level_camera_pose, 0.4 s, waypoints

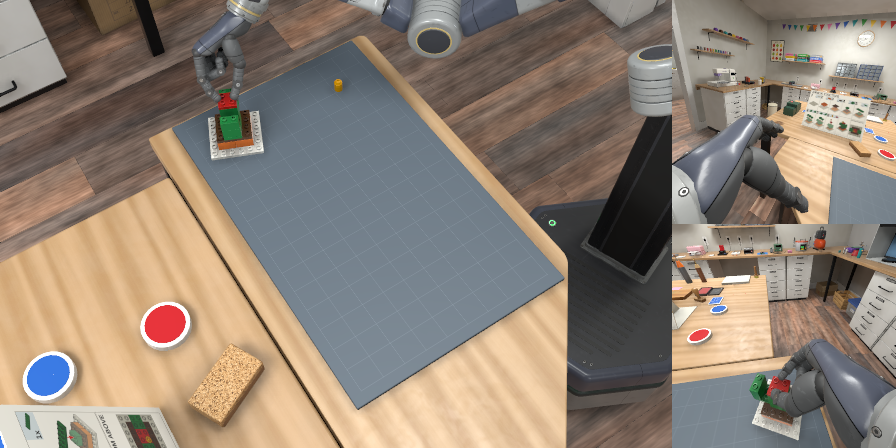R -235 1004 882, 9 81 -58, -99 3 -11, 8, tips 17 29 124, 17 59 124, 7 45 63, -10 43 56, -22 41 51. L 407 839 479, -77 64 -4, 21 30 93, 96, tips 15 12 123, 21 -106 124, 4 -106 125, -13 -107 122, -28 -104 102. Base. Camera 1125, -3 85 52, 100 4 0
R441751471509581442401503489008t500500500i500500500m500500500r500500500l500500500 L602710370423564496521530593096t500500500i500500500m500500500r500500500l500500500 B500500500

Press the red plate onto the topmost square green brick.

R441751471510581442401504489027t499488501i498517501m499499507r500497509l501498506 L601710370
